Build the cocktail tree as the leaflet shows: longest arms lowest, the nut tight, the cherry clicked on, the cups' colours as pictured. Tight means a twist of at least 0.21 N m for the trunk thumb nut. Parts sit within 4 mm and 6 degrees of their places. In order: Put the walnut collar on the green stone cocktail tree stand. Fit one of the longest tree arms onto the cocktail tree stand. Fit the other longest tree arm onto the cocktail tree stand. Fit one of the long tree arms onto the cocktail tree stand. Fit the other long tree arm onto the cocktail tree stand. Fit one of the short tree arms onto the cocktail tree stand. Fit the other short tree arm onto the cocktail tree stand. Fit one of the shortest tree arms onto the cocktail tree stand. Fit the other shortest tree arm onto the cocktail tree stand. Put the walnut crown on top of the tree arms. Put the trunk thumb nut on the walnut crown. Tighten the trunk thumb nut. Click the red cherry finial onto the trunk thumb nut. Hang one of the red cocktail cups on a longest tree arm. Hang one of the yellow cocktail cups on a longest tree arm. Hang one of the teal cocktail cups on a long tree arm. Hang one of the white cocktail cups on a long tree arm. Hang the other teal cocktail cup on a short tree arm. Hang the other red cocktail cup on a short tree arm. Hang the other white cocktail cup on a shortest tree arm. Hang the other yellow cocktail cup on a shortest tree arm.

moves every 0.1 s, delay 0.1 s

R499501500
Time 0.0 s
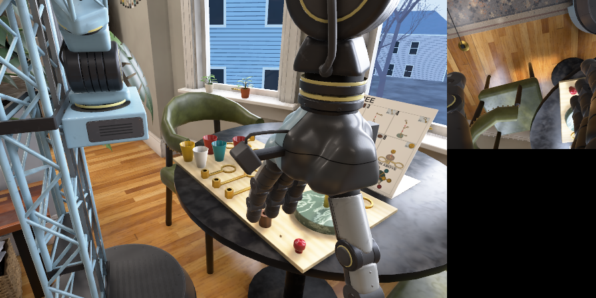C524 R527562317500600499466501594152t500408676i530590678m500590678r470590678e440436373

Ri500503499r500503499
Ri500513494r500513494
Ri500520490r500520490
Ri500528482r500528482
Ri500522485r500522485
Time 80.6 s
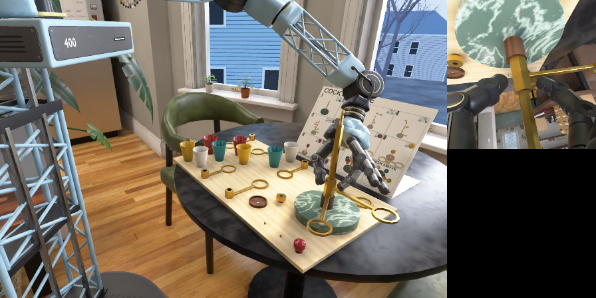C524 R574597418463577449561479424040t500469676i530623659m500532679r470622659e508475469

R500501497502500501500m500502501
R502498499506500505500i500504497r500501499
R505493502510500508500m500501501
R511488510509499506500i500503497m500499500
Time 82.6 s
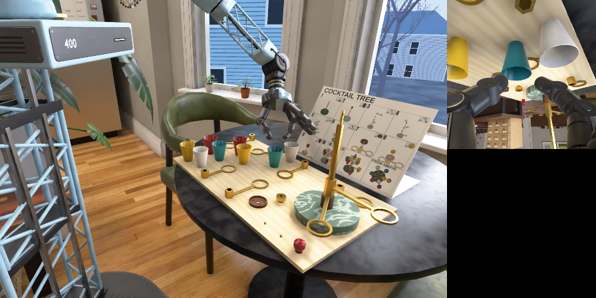C524 R550596504500582443599493491037t500469676i530625657m500529678r470624657e466463510

R480506555501482500500
R480506555502482500500e470530518
R481506555502482500500e473532515
R480508555501482500500
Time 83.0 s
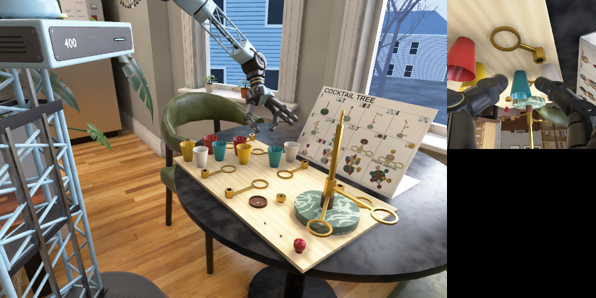C524 R541599528515583446598494517037t500469676i530625657m500529678r470624657e452464518

R481508554501481500500
R482507552502482500500
R483506548502483500500
R487505536501487500500
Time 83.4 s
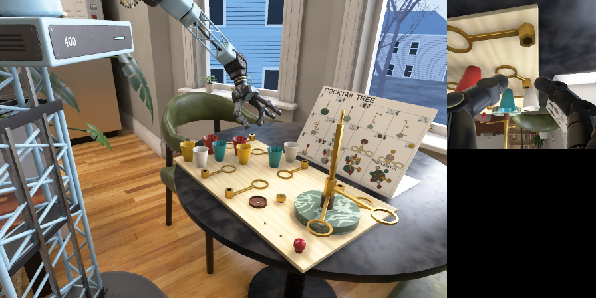C524 R532602551528584453590494543037t500469676i530625657m500529678r470624657e441468523

R492503523501492500500
R497501510501496500500
hold
hold
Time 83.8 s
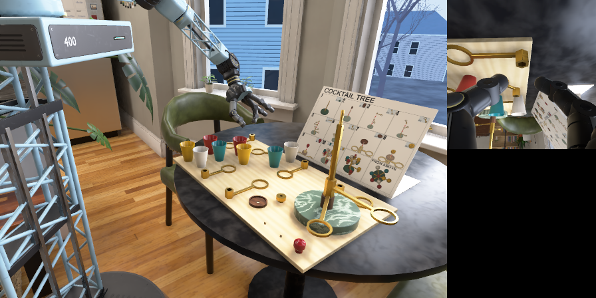C524 R528603560533584456585494552037t500469676i530625657m500529678r470624657e436470524

hold
hold
hold
R501499499
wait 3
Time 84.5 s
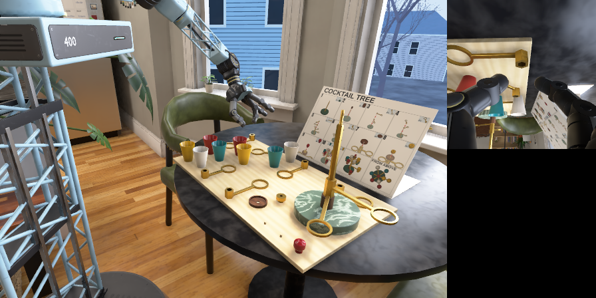C524 R529603560533584457585494552037t500469676i530625657m500529678r470624657e436470524

R503504496
R505509493500499499500
R507518489500498500500
R508523487500498500500
R508525488
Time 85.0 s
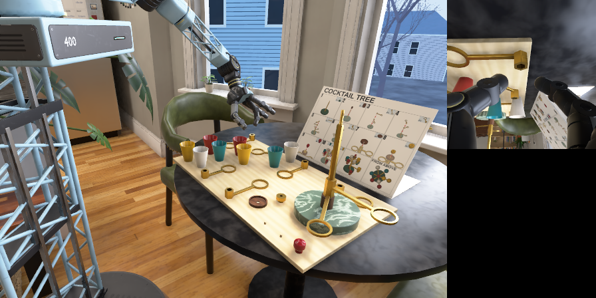C524 R530606559534584457584494554037t500469676i530625657m500529678r470624657e438473524

R505522492501499500500
R502516496
R501509498
R500504498
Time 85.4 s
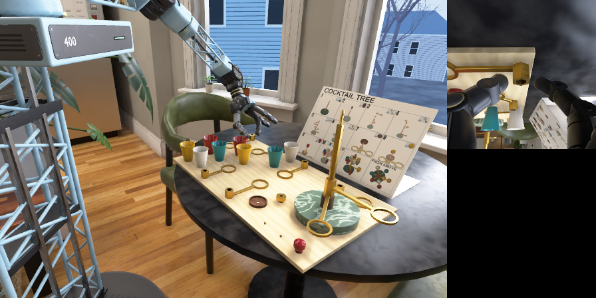C524 R533616556534584458584494555037t500469676i530625657m500529678r470624657e441480523

hold
hold
Rt500501500m500497499
Rt500505500m500494499
Rt500508500m500491500
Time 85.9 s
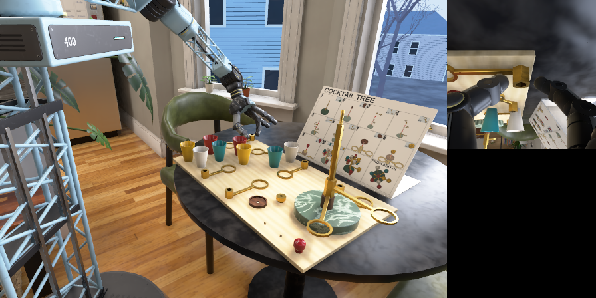C524 R533616556534584458583494555034t500470676i530625657m500527678r470624657e441480522

Rt500504500m500498500
Rt500506498i500497503m500491497r500498502
Rt500515495i500493506m500478491r500496504
Rt500523491i500493506m500467485r500493506
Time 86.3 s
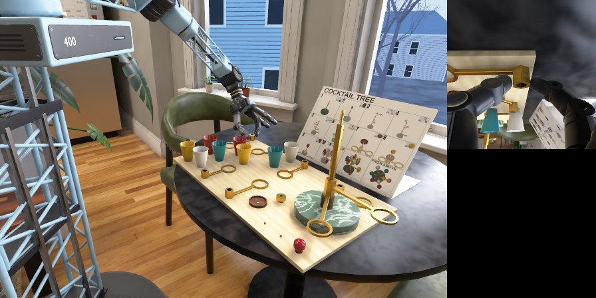C524 R533617556534584458583494555022t500475675i530624658m500521677r470624658e441480522

Rt500520492i500492506m500470486r500492506
Rt500522491i500492506m500468484r500492506
Rt500521491i500492506r500492506
Ri500492505r500492505
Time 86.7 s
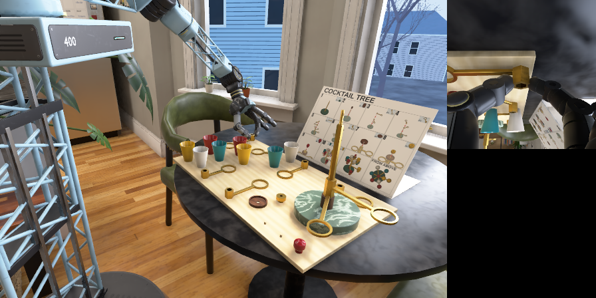C524 R533617556534584458583494555017t500478674i530613666m500519676r470614665e441480522

Ri500492505r500492505
Ri500492505r500492505
R501497498i500492505r500492505
R501493498i500492504r500492505
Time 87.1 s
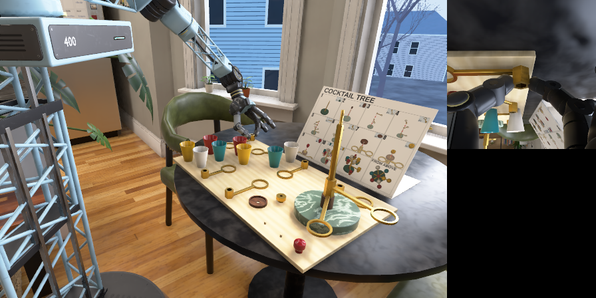C524 R533616556534584458583494555017t500478674i530604672m500519676r470604672e441480523

R500482498500499499500t500519493m500471487r500491504
R500470497500497499500t500513495i500495502m500479491r500492504e495502502
R499458493500493500500t500509497i500494502m500485495r500494503e486486505
R497453488500489500500t500508498m500487496
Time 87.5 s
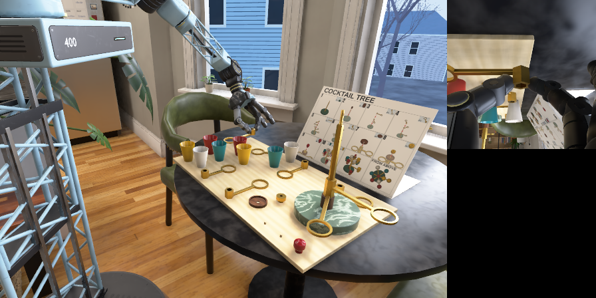C524 R533608555536584459582493557018t500478675i530597675m500519676r470595676e438473524

R500454481500484500500t500509497i500497501m500485495r500499500
R501460473500481500500
R504465466500479500500i500501500
R506468459499478500500t500512496m500482493
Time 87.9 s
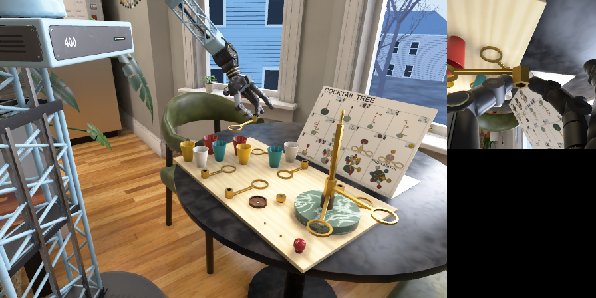C524 R533589546545584470565492576019t500477675i530593677m500519677r470593677e429449524

R508472453499477500500t500515494m500477490r500501500
R510474449499476500500t500518493m500474488
R512476446500475500500t500519492m500471486
R513477445500474500500t500520492m500470486
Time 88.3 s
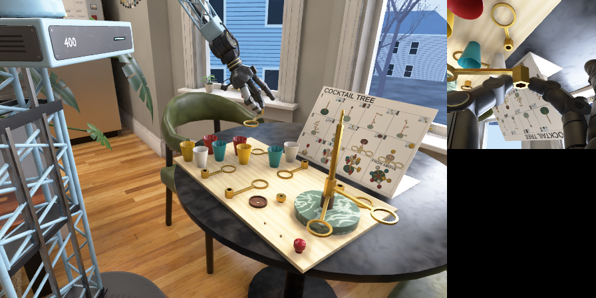C524 R538577527553584487534493594018t500477675i530594677m500518677r470595676e430428517

R514479444500474500500m500471486
R515479444500474500500
R515479445500474500500
R515480445500475501500
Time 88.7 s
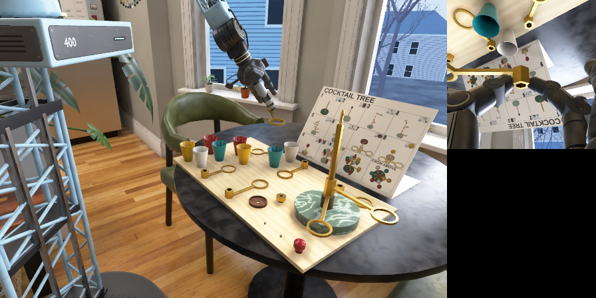C524 R545567505554584509495493600018t500478675i530594677m500518677r470594677e443412505

R514481446500475501500t500519492m500472487
R515481448501475501500
R516482449501476501500
R516483448501476501500e535492458
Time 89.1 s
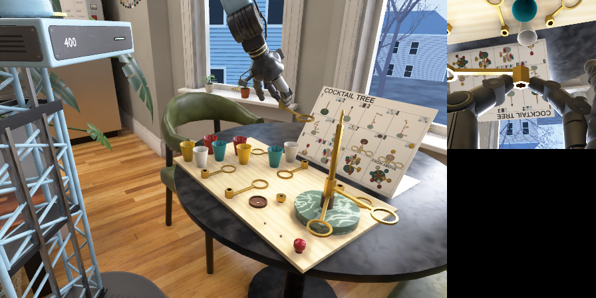C524 R551558484547584528458493591018t500478675i530594677m500518677r470594677e463401485

R517484448501476500500
R517483447501475500500
R518483445500474501500
R519483442500473501500e527508468
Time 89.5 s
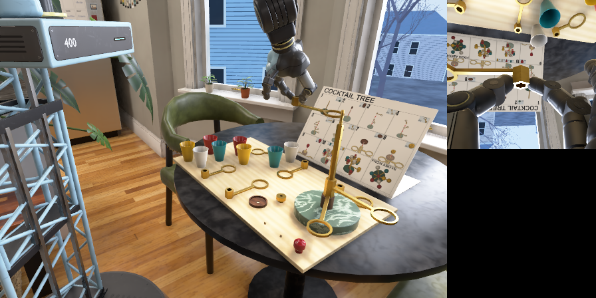C524 R558551463534583543428493569018t500478675i530594677m500518677r470594677e479397465

R519483442500473501500e525513474
R519484443500473501500e525516476
R519484443501473500500e524518477
R519485444501473500500
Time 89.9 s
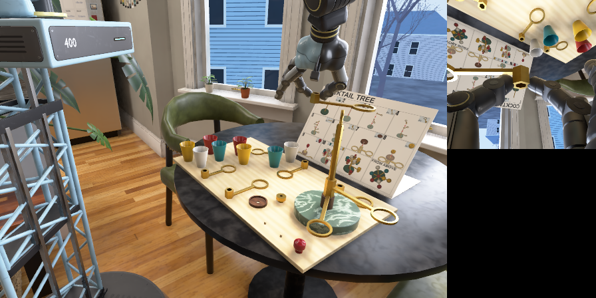C524 R566542437511584554405493531018t500478675i530594677m500518677r470594677e496401443

R519486446500474500500
R516491454500478500500e517516479
R512498463500483500500e514515484
R508503477500489500500e508512498
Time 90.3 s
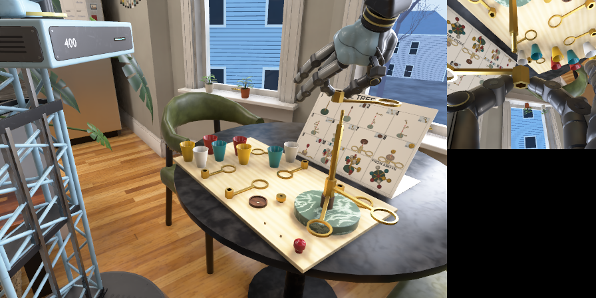C524 R572537419494584554400492501018t500478675i530594677m500518677r470594677e504407431

R504506490500495499500e503508509
R501506498t500517493m500474488
Rt500512496i500499500m500482493r500498500
R500501498500500500500t500507498i500498501m500489497
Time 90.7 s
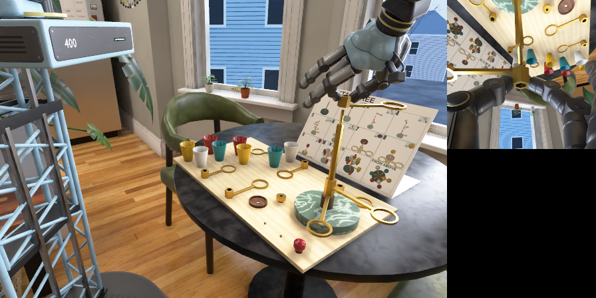C524 R574539416490584554400493493018t500477675i530594677m500518677r470594677e507411426

Ri500499500m500489496r500499500
Ri500501500r500501500
R500503498500500499500r500502500
R500505498500500498500
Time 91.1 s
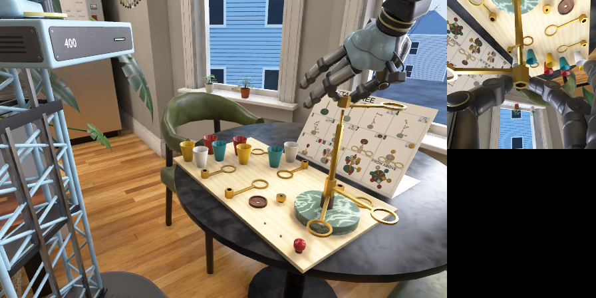C524 R574539415490584554400493493019t500477675i530593677m500519677r470593677e507411426

R499509498500500498500
R499514498
R499518498
R500520498
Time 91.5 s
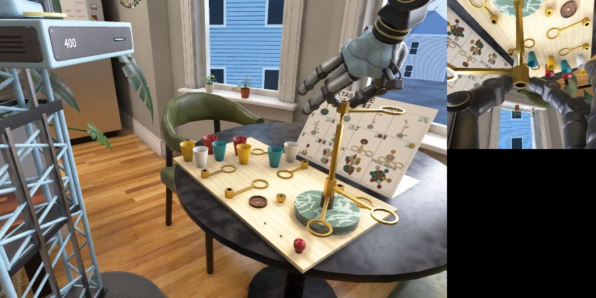C524 R574543415492584554400495493019t500477675i530594677m500519677r470594677e508412426

R500519498
R500516499
R500514499
R500513499500501499500
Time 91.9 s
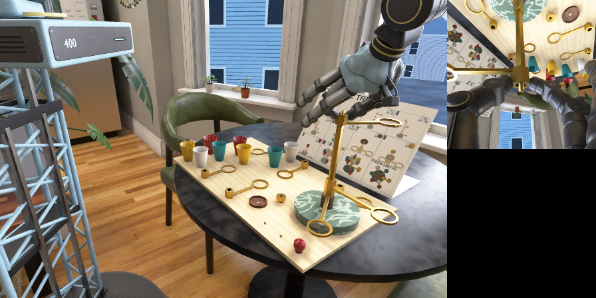C524 R574551415492584554400495493019t500477675i530594677m500519677r470594677e511418425

R500513499
R500513499
R500518500t500508497
R500524500t500511496m500484494r500500499
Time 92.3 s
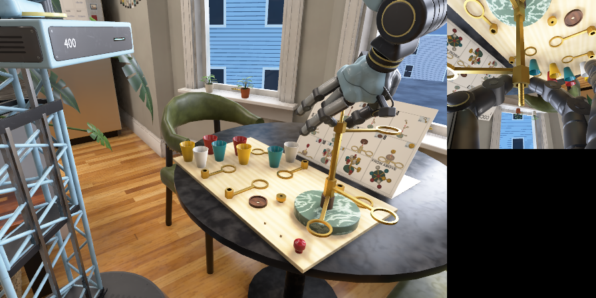C524 R573557415493584554400496494019t500477675i530594677m500519677r470594677e513421425

R500531500t500513495m500481492
R500537500t500515494m500477490
R500541500t500517493m500474488r500501500
R500541500t500519492m500471486e508528517
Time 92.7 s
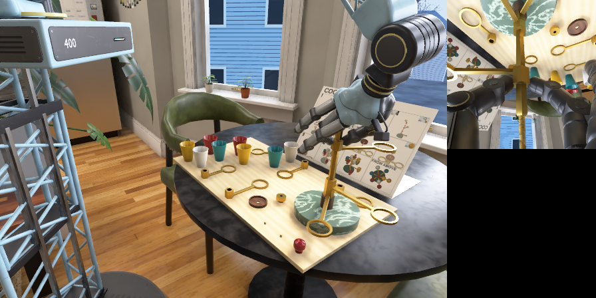C524 R574571415493584554400495494018t500478675i530594677m500519677r470594676e517431423

R500539500500500500500
R500535500t500519492
R500529500m500470486
R500522500
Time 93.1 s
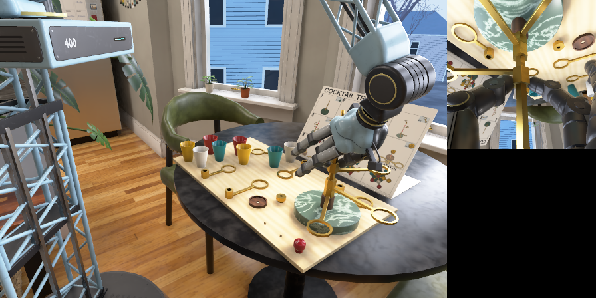C524 R574585415492584554400495493018t500478675i530594677m500519676r470595676e521442423

R499514500
R500508500
R500504500
hold
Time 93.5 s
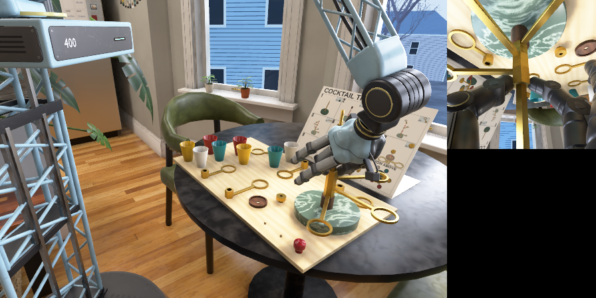C524 R574588415493584554400495494017t500478675i530594677m500519676r470595676e522444422

hold
Rt500512496m500481493
Rt500502499m500496499
Rt500499500m500501500
hold
Rt500499500
R499504500t500498500m500500499
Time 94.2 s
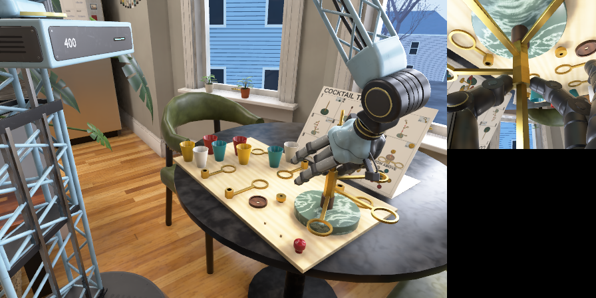C524 R574589415493584554400496494021t500477674i530594677m500521677r470595676e522444422

Rt500495501m500503500
Rt500492501i500514493m500507500r500513493
R500503500t500490502i500519489m500508501r500517491
Rt500489502i500519489m500505501r500520488
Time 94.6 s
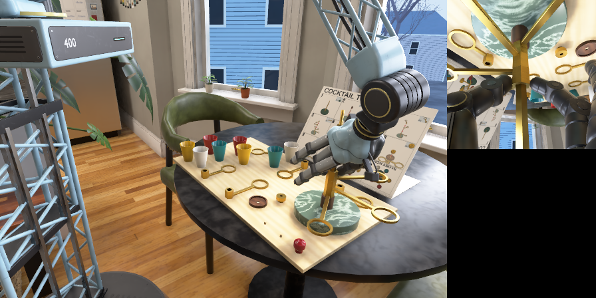C524 R573589415493584554400496494025t500475674i530597676m500523677r470597675e522444422

Rt500489502i500515489r500516489
Rt500489503i500513490m500501501r500513490
Rr500509493
Ri500506495r500505495
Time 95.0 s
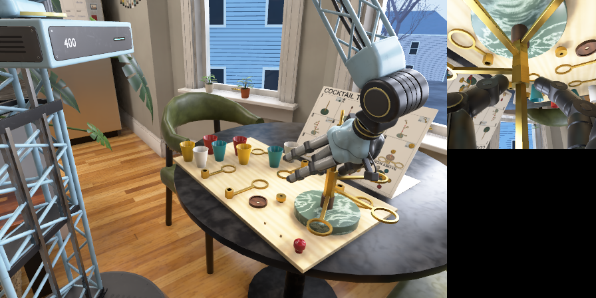C524 R573589415493584554400496494037t500469675i530620661m500529678r470621660e522444422

Rt500492502
R500503498t500493502
R500499496500500503500i500501499r500505496
R500494491500501504500r500505496
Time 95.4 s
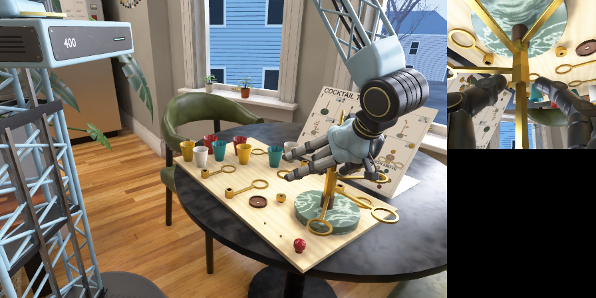C524 R573588415493584554400496494040t500465676i530624657m500529678r470619662e522444422

R497489482500502503500t500498501
R489486477500506501500t500505499
R478490479500512500500t500507499
R467498487500518500500
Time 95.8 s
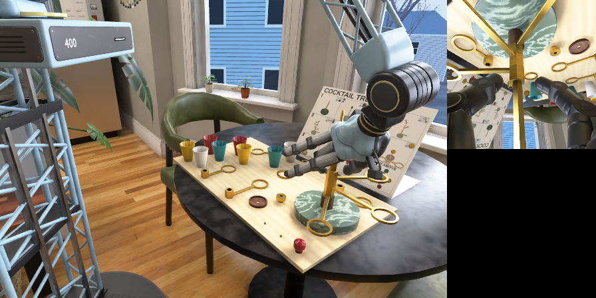C524 R571583408494584554400493501042t500463677i530625657m500529678r470624657e521438419

R460505498500522500500t500504499
R456509508500524500500
R455511516500525501500e489478527
R455512522500526501500e490483532
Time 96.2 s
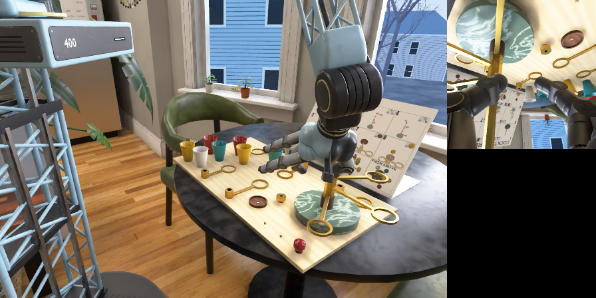C524 R556585407511583554404494529038t500468676i530625657m500529678r470625657e518431418

R456513524500525501500
R458514523500524501500e492489527
R459515523500523501500e494496530
R459514522500523500500
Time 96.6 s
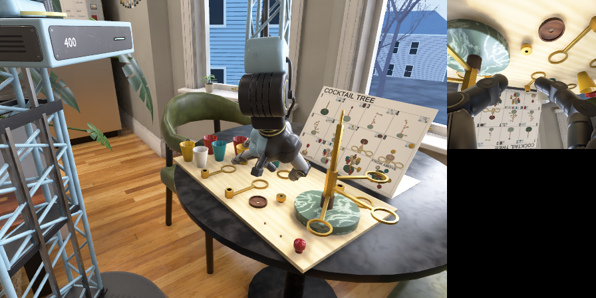C524 R538590416529583547422493562037t500469676i530625657m500529678r470625657e516427423

R459514523500523500500
R459515522499523500500
R461514521499523500500
R461514522500523500500
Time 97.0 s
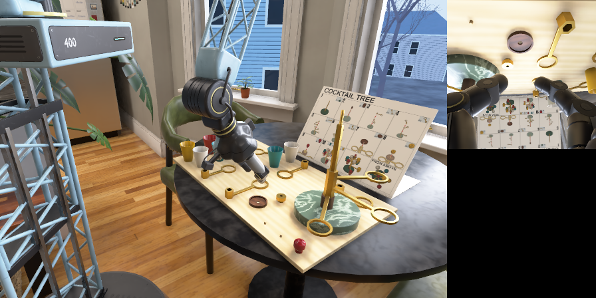C524 R520596426543584534449492585037t500469676i530625657m500529678r470625657e516432433

R462515522500523500500
R463516521499522500500
R469514518499518500500
R479510512500513499500
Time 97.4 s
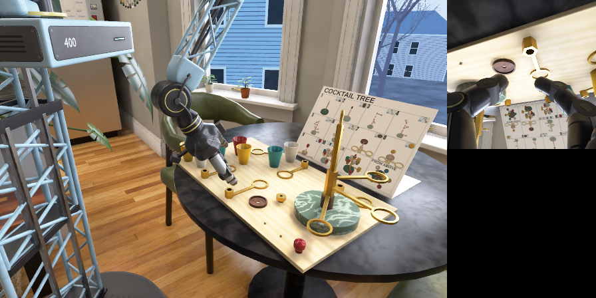C524 R501602435552584515484493598037t500469676i530625657m500529678r470625657e513446453

R489506506500507499500
hold
R501502499500500500500
hold
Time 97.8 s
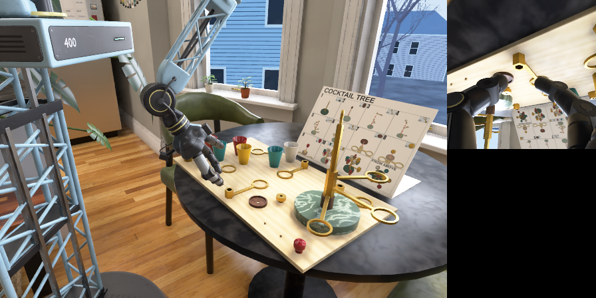C524 R496604438554584510493493600037t500469676i530625657m500529678r470625657e512449457

R501501497500500500500
hold
R501502498
R504505498
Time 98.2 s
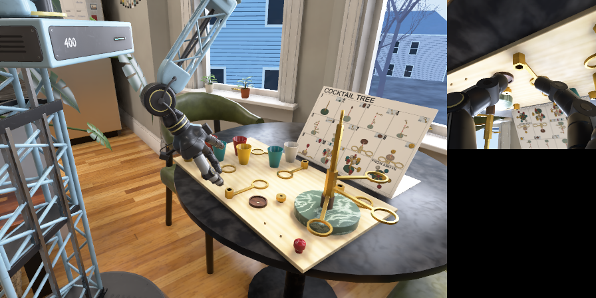C524 R497604438554584510493493600037t500469676i530625657m500529678r470625657e512449457

R507508498
R511514498
R514518498
R514521498
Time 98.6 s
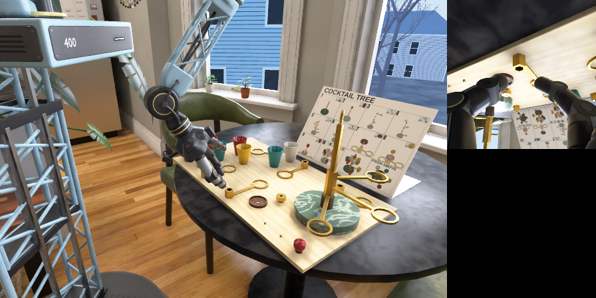C524 R500608438554584510493493600037t500469676i530625657m500529678r470625657e513452456

R512521498
R508519498
R503516498
R501511499
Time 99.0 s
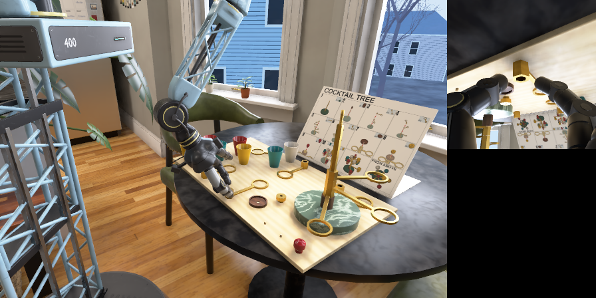C524 R504615438554584510493493600037t500469676i530625657m500529678r470625657e514457456

R500507499
R501504498
hold
hold
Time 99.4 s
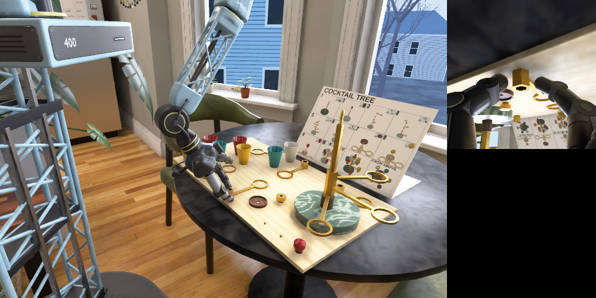C524 R504618438554584510493493600037t500469676i530625657m500529678r470625657e514460456

R500501498
hold
hold
R500502498
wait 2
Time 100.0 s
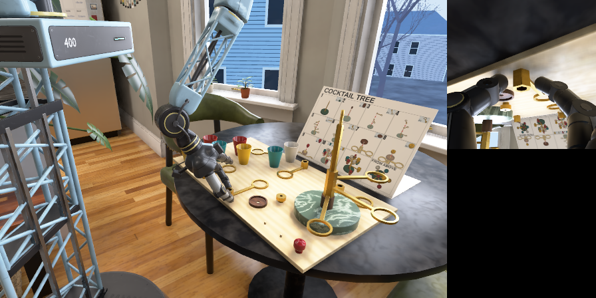C524 R504618438554584510493493600037t500469676i530625657m500529678r470625657e515460456

Rt500502500m500498500
Rt500506500m500494500
Rt500509500m500491500
Rt500505500m500499500
Rt500507498i500497503m500489497r500498501
Rt500515494i500493506m500476490r500495504
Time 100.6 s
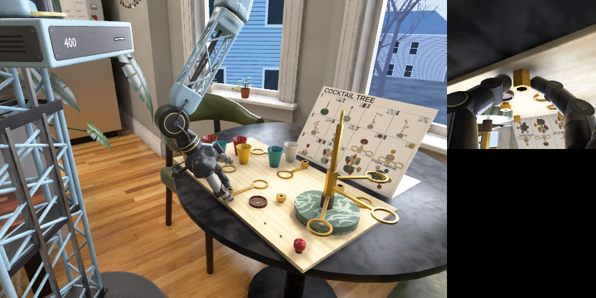C524 R504618438554584510493493600025t500475676i530625657m500523678r470624657e514460456

Rt500523490i500493506m500465483r500493506
Rt500520492i500492506m500472487r500492506
Ri500492506r500492506
Ri500492506m500472487r500492506
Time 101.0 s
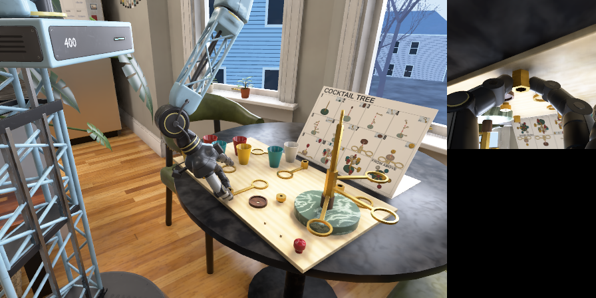C524 R504619438554584510493493600018t500477675i530618663m500518677r470618663e515460456

Rt500520492i500492505m500471487r500492505
Ri500492505r500492505
Ri500492505m500471486r500492505
R501498498i500492505m500470486r500492505
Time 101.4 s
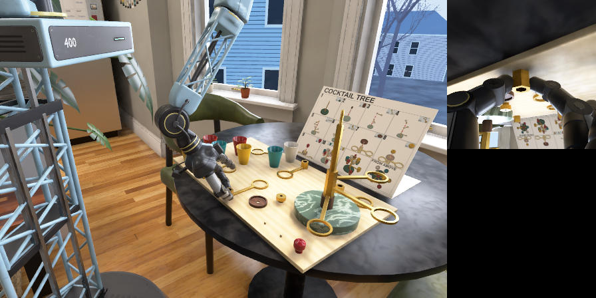C524 R504619438554584510493493600018t500478675i530607670m500519677r470607670e515460456

R501493498i500492504r500492505
R502483497
R506473496500499500500
R514464493500496500500i500496501r500499500
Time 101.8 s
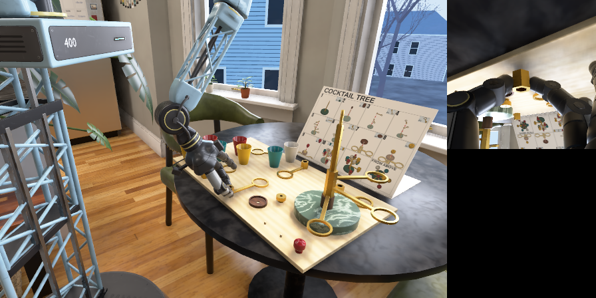C524 R505615438554584510493493600018t500478675i530598675m500519677r470599675e514456456

R522459489500494500500e486439495
R530457486500492500500
R534457484500491500500r500498501
R536458484501491500500
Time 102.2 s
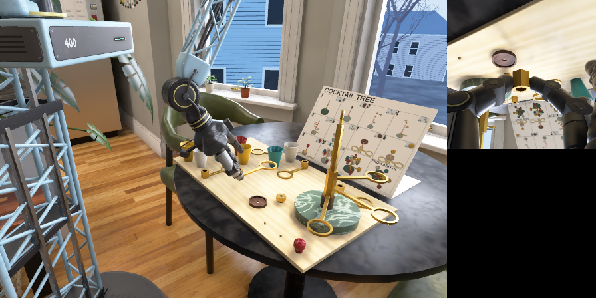C524 R513597435553584514485493599017t500478675i530594676m500519677r470598675e512433447

R537458485501491500500
R537457484500491500500
R537457485500491500500
R536458486501491500500
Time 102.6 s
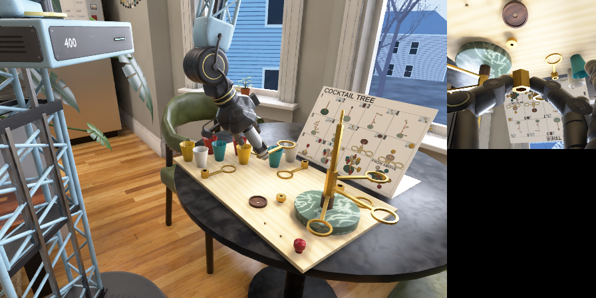C524 R529579430550584521472493596017t500478675i530594676m500519677r470596676e505408431

R536458485501491500500
R536458484501491500500
R536459484501491500500
R535462484501492500500
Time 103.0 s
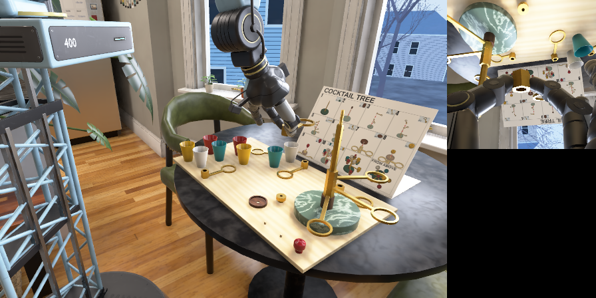C524 R546558425547584528458493590017t500478675i530594676m500519677r470596676e491386408

R534465485501493500500
R533470486501494500500
R533475486501495500500
R532480486500495500500e497497500
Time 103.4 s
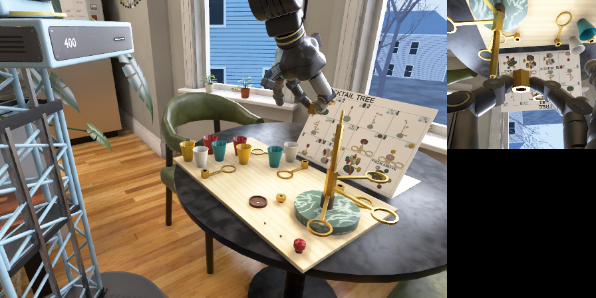C524 R558544420544584532450493586017t500478675i530594676m500519677r470596676e484380397

R531488487500496500500e504502509
R527496490501497500500
R517503492501498500500
R508505494
